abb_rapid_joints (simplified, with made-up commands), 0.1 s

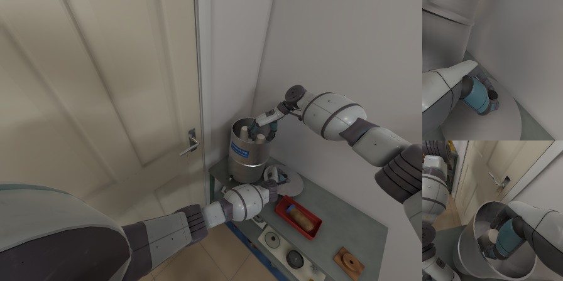R joints 83 15 -81 54 112 -76 -77, 772 47 323, 2 0 -100, -34 94 0, 55, tips 22 21 153, 30 96 155, 6 96 155. L joints 36 1 -48 56 -39 -29 139, 809 -150 42, 52 -67 -54, -79 -61 0, 11, tips 22 -36 153, 23 -80 154, 9 -56 78. Torso joints 570. Base. Camera 101 33 857, 68 30 -67, 41 -91 0
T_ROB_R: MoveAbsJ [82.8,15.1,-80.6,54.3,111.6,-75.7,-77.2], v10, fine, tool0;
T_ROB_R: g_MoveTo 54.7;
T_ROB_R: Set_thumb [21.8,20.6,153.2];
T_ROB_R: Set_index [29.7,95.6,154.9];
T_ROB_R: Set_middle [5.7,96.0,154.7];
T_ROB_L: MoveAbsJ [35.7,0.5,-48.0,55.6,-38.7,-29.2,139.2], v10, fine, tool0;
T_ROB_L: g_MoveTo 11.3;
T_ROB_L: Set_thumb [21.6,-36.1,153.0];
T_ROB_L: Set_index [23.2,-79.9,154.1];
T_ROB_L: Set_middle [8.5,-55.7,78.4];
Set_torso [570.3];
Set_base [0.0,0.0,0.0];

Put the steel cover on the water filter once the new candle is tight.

T_ROB_R: MoveAbsJ [84.2,5.8,-80.6,38.1,111.9,-92.1,-100.6], v800, fine, tool0;
T_ROB_R: Set_thumb [21.8,20.0,153.2];
T_ROB_R: Set_middle [5.7,95.9,154.8];
T_ROB_L: MoveAbsJ [35.6,0.6,-48.1,55.7,-38.7,-29.2,139.2], v10, fine, tool0;
T_ROB_L: g_MoveTo 0.0;
T_ROB_L: Set_thumb [25.3,-65.1,143.0];
T_ROB_L: Set_index [28.1,-52.0,143.9];
T_ROB_L: Set_middle [8.5,-55.8,78.4];
Set_base [0.0,0.1,0.0];
